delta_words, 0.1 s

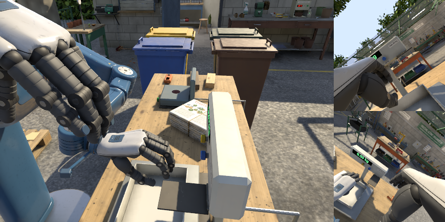R -180 180 297, 0 100 0, 99 0 -14, 136, tips 21 -15 175, 30 148 177, 6 149 178, -18 150 173, -40 147 146. L -34 500 472, 64 76 -9, -75 65 10, 42, tips 24 -35 176, 29 -94 176, 6 -103 176, -18 -105 172, -39 -114 155. Camera 731, -1 51 86, 100 2 0

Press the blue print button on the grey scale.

R right 0 tipaway 0 L left 53 up 20 away 6 tipaway 0 open 35t498523501i500477503m499482502r500483501l500489500
